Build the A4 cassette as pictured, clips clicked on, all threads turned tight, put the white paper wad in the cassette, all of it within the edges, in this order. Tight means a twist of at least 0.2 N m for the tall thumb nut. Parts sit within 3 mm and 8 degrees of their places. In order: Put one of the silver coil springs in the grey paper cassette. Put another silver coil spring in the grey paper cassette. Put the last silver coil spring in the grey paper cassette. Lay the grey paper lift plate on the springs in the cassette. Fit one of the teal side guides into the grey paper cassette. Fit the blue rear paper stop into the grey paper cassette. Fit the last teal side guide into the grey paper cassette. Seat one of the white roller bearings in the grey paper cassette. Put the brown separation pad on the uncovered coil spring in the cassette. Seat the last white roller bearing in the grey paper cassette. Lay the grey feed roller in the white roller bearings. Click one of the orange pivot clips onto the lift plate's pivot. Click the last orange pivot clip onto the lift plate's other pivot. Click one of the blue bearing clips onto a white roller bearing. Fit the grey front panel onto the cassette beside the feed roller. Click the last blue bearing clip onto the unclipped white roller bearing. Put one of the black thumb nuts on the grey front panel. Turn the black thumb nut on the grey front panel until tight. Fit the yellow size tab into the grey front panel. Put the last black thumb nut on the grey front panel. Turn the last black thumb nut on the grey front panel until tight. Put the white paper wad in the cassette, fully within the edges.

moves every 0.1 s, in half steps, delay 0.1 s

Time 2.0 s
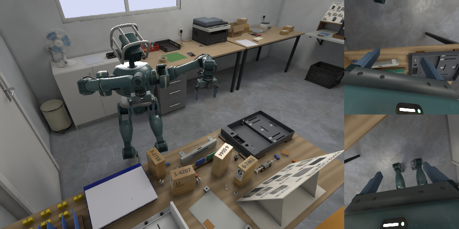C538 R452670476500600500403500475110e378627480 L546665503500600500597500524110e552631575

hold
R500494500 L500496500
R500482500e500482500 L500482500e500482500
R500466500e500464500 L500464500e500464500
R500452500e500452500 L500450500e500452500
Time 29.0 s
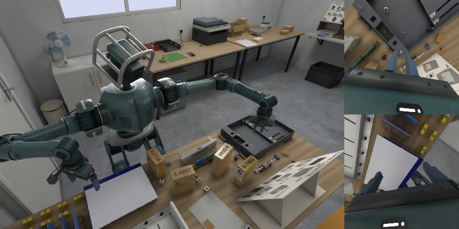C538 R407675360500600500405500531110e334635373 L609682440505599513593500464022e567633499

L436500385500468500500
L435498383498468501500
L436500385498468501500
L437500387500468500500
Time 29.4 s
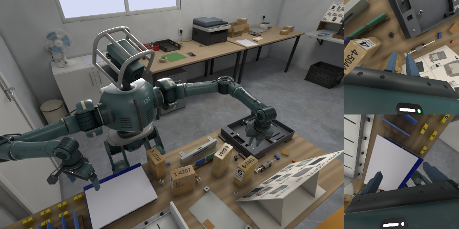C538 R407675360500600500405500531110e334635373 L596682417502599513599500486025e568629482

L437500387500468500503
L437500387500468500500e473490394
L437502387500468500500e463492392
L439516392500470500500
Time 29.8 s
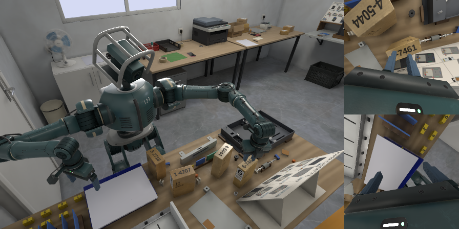C538 R407675360500600500405500531110e334635373 L583682393498599514600500510028e564627460

L442538400500472500500
L462574432500480500500
L483606466
L499602494e498542488
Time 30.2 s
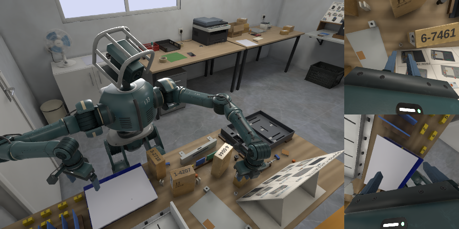C538 R407675360500600500405500531110e334635373 L572693375496599515596500527028e556632440

L500574500e500528496
L500538500
L500518500
L502504499
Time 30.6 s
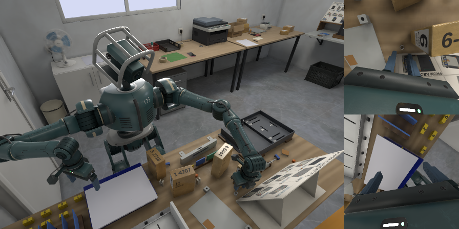C538 R407675360500600500405500531110e334636373 L572706375496599514596500527028e555639438

hold
hold
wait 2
L501518502
L500536504
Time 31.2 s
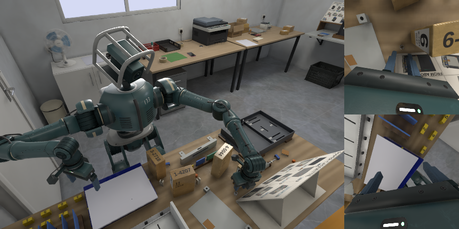C538 R407675360500600500405500531110e334635373 L572707375496599514596500527028e555639438

L498546505
L498544505
L498544505
L499544507501500497500
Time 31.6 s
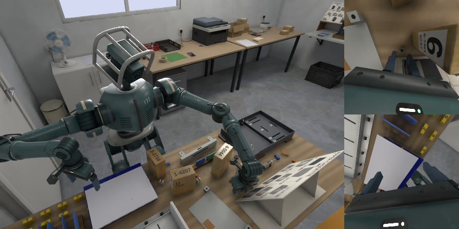C538 R407675360500600500405500531110e334635373 L572716376496599514596500527028e555643439

L501542506
L500536504500500500500
L499522503
hold
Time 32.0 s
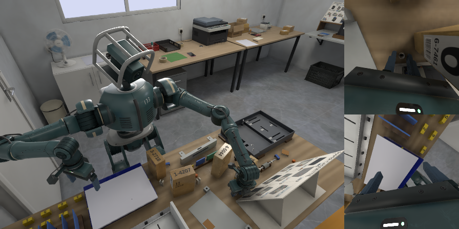C538 R407675360500600500405500531110e334635373 L572724377496599515596500527028e555648439

hold
L500500500500500500497
hold
L500500500500500500497
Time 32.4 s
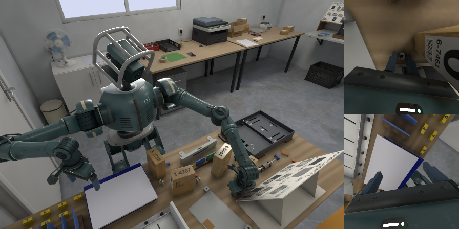C538 R407675360500600500405500531110e334635373 L572724377496599514596500527025e555648439

hold
L500500500500500500497
hold
L500500500500500500497
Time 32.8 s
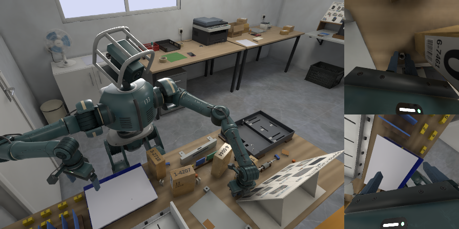C538 R407675360500600500405500531110e334635373 L572724377496599514596500527019e555648439

hold
L500500500500500500497
hold
L500500500500500500497
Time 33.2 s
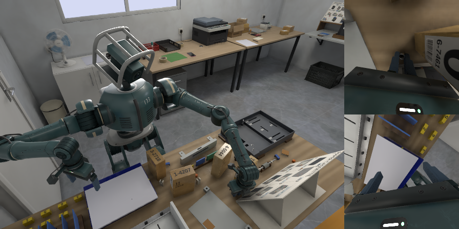C538 R407675360500600500405500531110e334635373 L572724377496599514596500527014e555648439

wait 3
L500478500
L500450500e508470509
L500412500e511448512
L500386500e509438516
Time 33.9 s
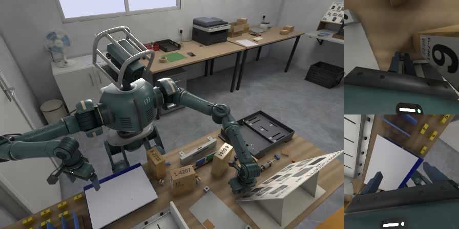C538 R407675360500600500405500531110e334635373 L572718377496599514596500527014e556646440

L500368500e506438515
L501370506500502500500e504438516
L510392534500516500500
L519428567498530501500
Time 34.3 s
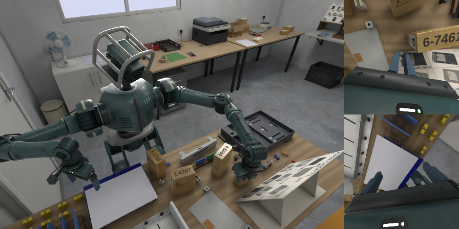C538 R407675360500600500405500531110e334635373 L572691378497599514597499525014e558633443

L528464592498540501500
L532488602498544501500
L532500606498548501500
L532500606500548500500
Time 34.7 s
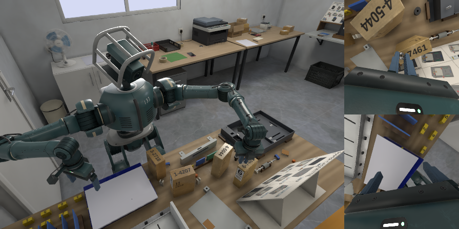C538 R407675360500600500405500531110e334635373 L578684397501599512600500496014e565628462

L532500606500548500500e513504605
L532500606500548500500
L533502608503548501500
L533502608503546501500
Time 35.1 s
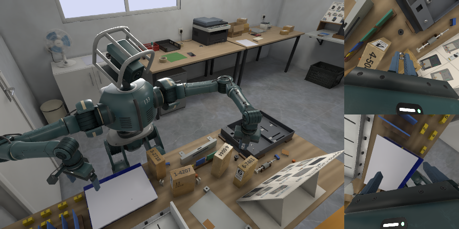C538 R407675360500600500405500531110e334635373 L584684419505599510592499462014e568630485

L532500606502546499500
L532500606502548499500
L532500606503548498500
L531506604504546500500
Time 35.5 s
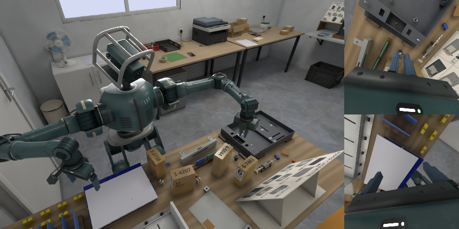C538 R407675360500600500405500531110e334635373 L591684442509599509574499433014e565635506

L529528596504542500500
L524556580503536498500
L516592549503522498500
L506610515
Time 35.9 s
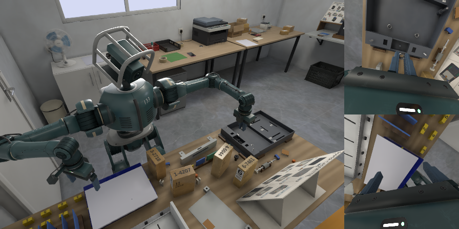C538 R407675360500600500405500531110e334635373 L597692460513599507552500415014e558642522

L500594500500502500500
L499562498
L500532500
L500514500
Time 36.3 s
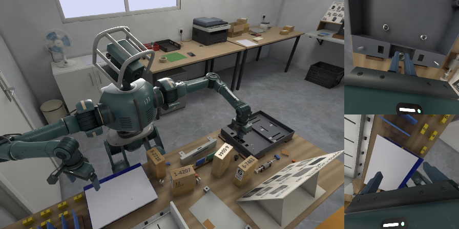C538 R407675360500600500405500531110e334635373 L597710461513599508551500414014e557643523

L500504500
hold
L500500500
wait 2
L500502500
L499506498498500501500
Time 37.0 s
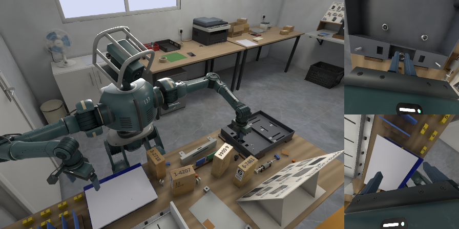C538 R407675360500600500405500531110e334635373 L597711461513599507551500414014e557643523

L499512498497500504500
L499512498497500504500
L499512498
L499512498
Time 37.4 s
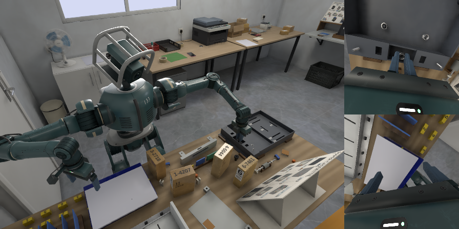C538 R407675360500600500405500531110e334635373 L597713460511599506551499414014e557643523

L500512500
L500512500
L500512500
L500512500
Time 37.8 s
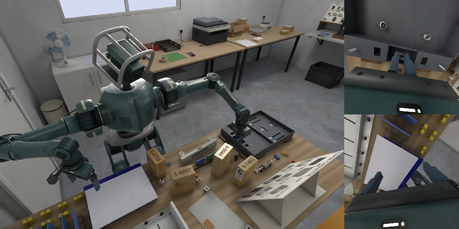C538 R407675360500600500405500531110e334635373 L596715460511599506551499414014e558643523

L500512500
L500512500
L500512500
L500510500
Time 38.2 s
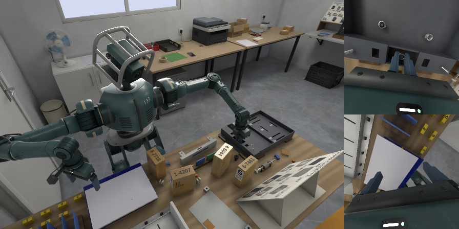C538 R407675360500600500405500531110e334635373 L596718460511599506551499414014e558643522

L500506500
hold
hold
L500502500500500500508
hold
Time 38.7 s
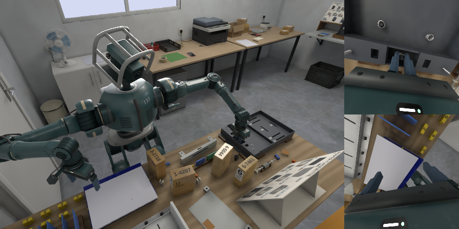C538 R407675360500600500405500531110e334635373 L596719460511599506551499414014e558643522

hold
hold
L500490500
L499472498
L493448492500502500500
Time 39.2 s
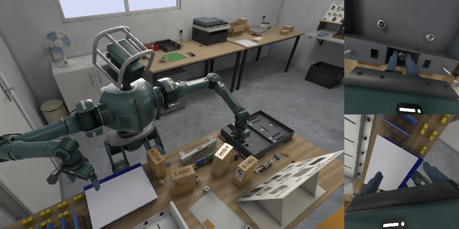C538 R407675360500600500405500531110e334635373 L596718460511599506551499414022e558643522

L483422482501508502503
L472406465502518503506
L459402447502528503500
L450408434503534505504
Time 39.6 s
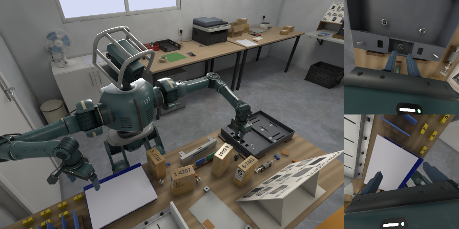C538 R407675360500600500405500531110e334635373 L593704456511599505546500411028e558642522

L446410427503536505500
Re501500502 L442418425503538505503e525468442
L439428420501542506500e524462436
L435444417501544506500e521458431
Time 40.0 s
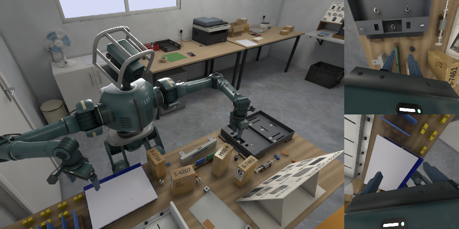C538 R407675360500600500405500531110e334635373 L582685442509600505521503402035e563638513

L432466412501546506500e519462423
L430480408501548506500e515464416
L429492407501548506500e510466412
L429498407500548504500e505470410
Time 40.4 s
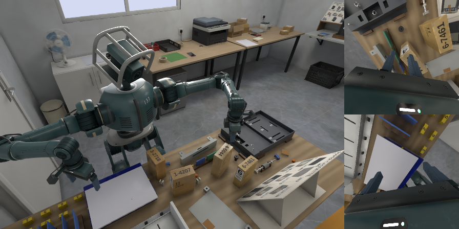C538 R407675360500600500405500531110e334635373 L568676424506600503488504401035e567630497

L428500408498548505500e498474407
L428500408498548505500
L430502408498548505500
L430508408498548505500
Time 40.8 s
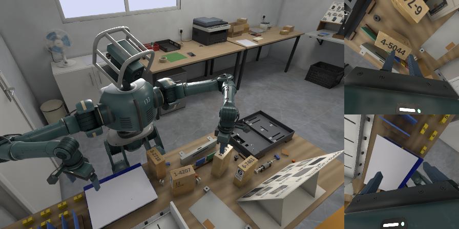C538 R407675360500600500405500531110e334636373 L554676405504600502454503411035e567624477

L431522410498546505500e478494407
L440550421497540504500e479510418
L457588444498530501500e485532437
L478622469498518501500e495550462
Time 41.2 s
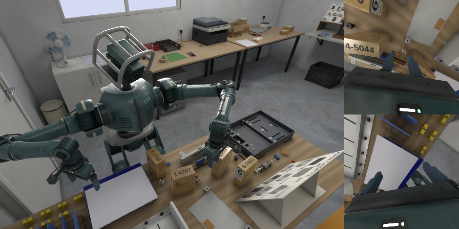C538 R407675360500600500405500531110e334635373 L540681386500600501428501431035e563624458

L493634488
L501620497
L503588501
L501554502
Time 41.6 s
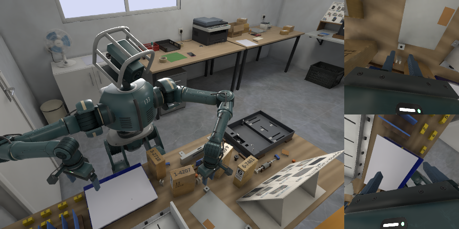C538 R407675360500600500405500531110e334636373 L536706382500600500423500437035e562635451

L501526502
L500510500
hold
hold
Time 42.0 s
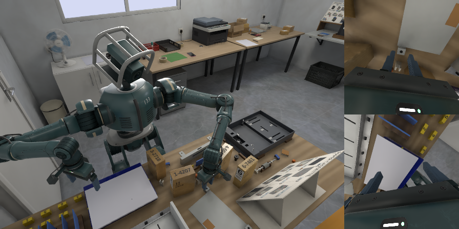C538 R407675360500600500405500531110e334636373 L536714382500600500423500436035e562639450

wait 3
L501512502
L499526503
L499536503
L500538500498500501500e499514498
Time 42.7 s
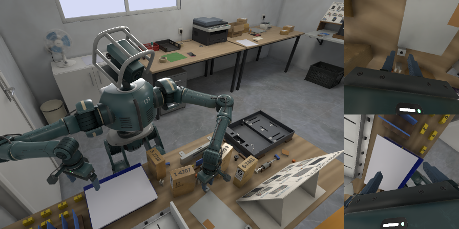C538 R407675360500600500405500531110e334636373 L536716383500600500423500436035e562640450

L500536500e498512497
L500528500e498508497
L500516500
hold
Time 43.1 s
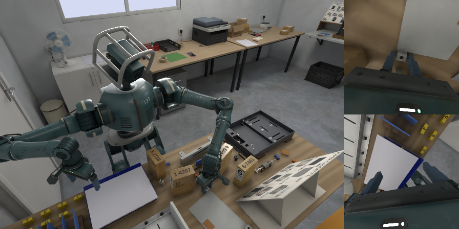C538 R407675360500600500405500531110e334635373 L536723383500600499423499436035e561643449

hold
L500500500500500500465
hold
hold
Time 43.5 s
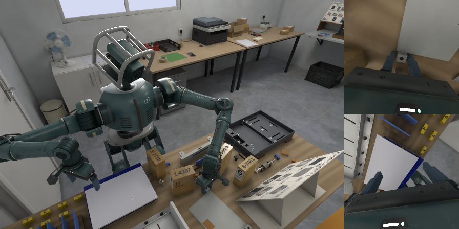C538 R407675360500600500405500531110e334635373 L536724383500600499423499436030e561643449

hold
hold
hold
L500478500
L500450500
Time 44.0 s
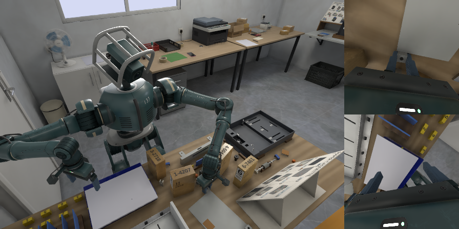C538 R407675360500600500405500531110e334635373 L536724383500600499423499436023e561643449

L499410498
L500382500
L500364500e502438515
L500358500e498432517
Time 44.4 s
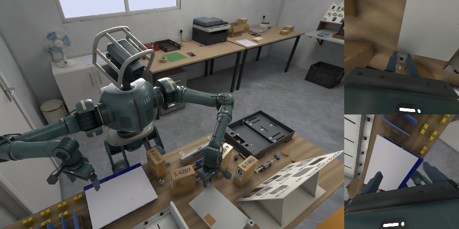C538 R407675360500600500405500531110e334635373 L536708383499600499423499436023e562636452

L497358499e493434513
L499362503500496500500
L506374510500484500500
L514396522498468501500
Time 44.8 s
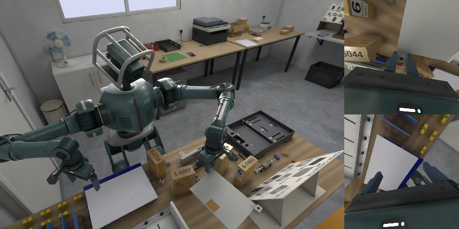C538 R407675360500600500405500531110e334636373 L536675383499600500424499435023e561621455

L524438535498450501500e506474540
L530474545500436500500e512486550
L533494550500430500500e515496556
L534498552500428500500e514500558
